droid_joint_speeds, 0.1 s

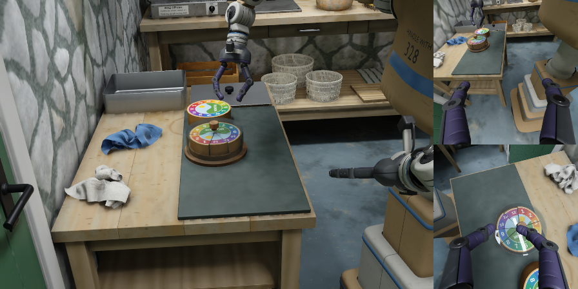R joints 96 72 -101 89 -59 23 143, 431 -403 193, 26 46 -85, 87 -50 0, 37, tips 0 -27 146, 0 27 146. L joints 40 63 -36 123 -62 26 140, 290 158 248, -7 -85 -51, -99 11 -4, 126, tips 0 75 146, 0 -74 147. Torso joints 557. Base. Camera 701 813 707, -16 -87 -47, -98 20 -4

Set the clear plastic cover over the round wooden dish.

done
